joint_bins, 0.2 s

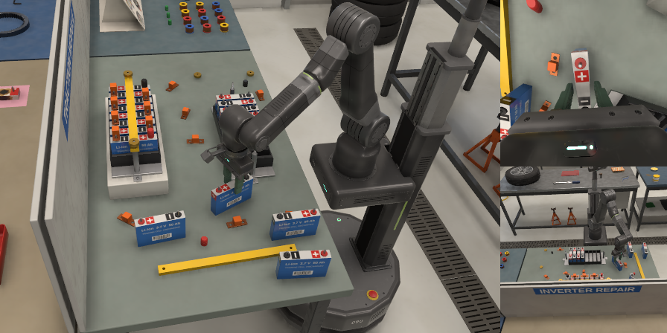R joints -28 33 84 0 63 3, 526 172 75, 0 0 -100, 43 -90 0, 40. Torso joints 407. Base. Camera 765 1121 1067, -21 -70 -68, -97 21 8

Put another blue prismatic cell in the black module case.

128 128 128 128 128 128 4 128 128 128 128
